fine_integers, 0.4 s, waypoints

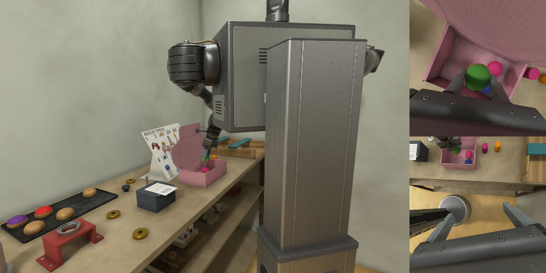R 444 -259 368, 18 38 -91, 91 -43 0, 110. L 538 129 116, 15 29 -94, 87 -49 -1, 52. Base. Camera -550 334 440, 97 -18 -18, -19 -98 -3
44414,-25929,36820,-24148,-15330,-5308,11000,53803,12916,11604,-25364,-14749,-4236,5177,0,0,0

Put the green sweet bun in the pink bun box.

44360,-25878,36836,-24145,-15320,-5310,11000,53961,13030,11222,-25394,-14785,-4305,5156,-32,0,-8
